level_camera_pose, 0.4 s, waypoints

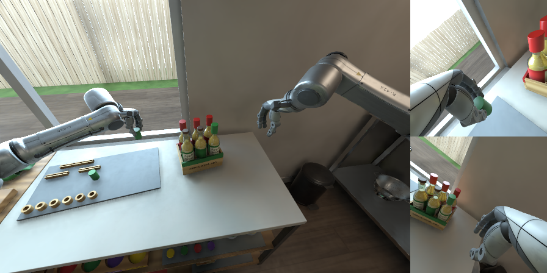R 226 356 461, 0 100 0, -17 0 99, 35, tips 14 25 134, 26 76 136, 7 77 135, -11 44 71. L -324 458 580, 0 100 0, -8 0 -100, 26, tips 15 -30 134, 26 -71 135, 7 -72 135, -11 -47 60. Base. Camera 1488, 0 65 76, 100 0 0
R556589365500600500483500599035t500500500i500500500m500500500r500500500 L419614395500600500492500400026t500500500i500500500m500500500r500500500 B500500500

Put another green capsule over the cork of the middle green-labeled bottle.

R557589365500600500483500599036m500501500 L453599393500600500483500401012t501486497i499508498m500505498
